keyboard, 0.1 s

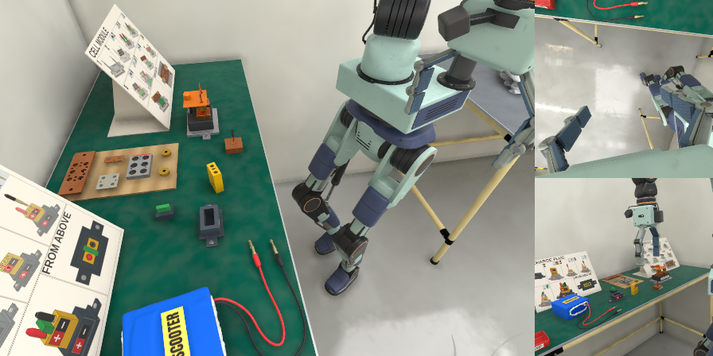R 274 281 365, 0 100 0, -51 0 86, 138. Base. Camera 585, -1 71 70, 100 1 0

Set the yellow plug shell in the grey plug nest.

B 19 -14 2.0
